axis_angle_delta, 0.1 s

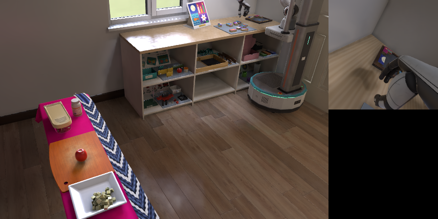R 689 74 86, 0 -1 -100, 2 -100 1, 49, tips 21 31 177, 34 101 178, 9 101 178, -14 57 93, -30 56 84. Base. Camera -2010 2561 1005, 74 -39 -54, -46 -89 1

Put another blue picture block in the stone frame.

position: -1.0 5.0 -0.8; rotation: 0.51 0.22 -0.83 1.2; gripper: 5.0; thumb: 0.0 0.0 0.0; index: 0.0 0.1 0.0; middle: 0.0 0.1 -0.1; ring: 0.0 0.0 0.1; little: 0.1 0.0 0.1
base: 0.0 0.0 0.0
